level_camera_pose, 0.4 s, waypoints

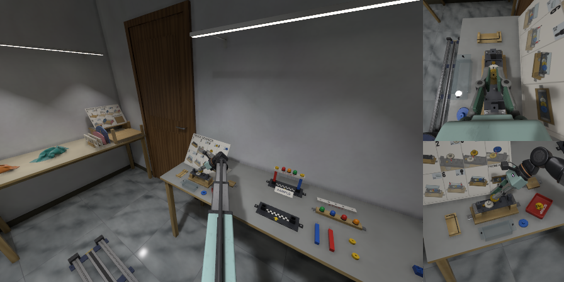R -79 652 962, -64 64 42, 54 0 84, 12. Camera 771, 0 40 92, 100 0 0
R480663491436564542554500584012

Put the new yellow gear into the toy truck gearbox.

R480665490436565541554500584000
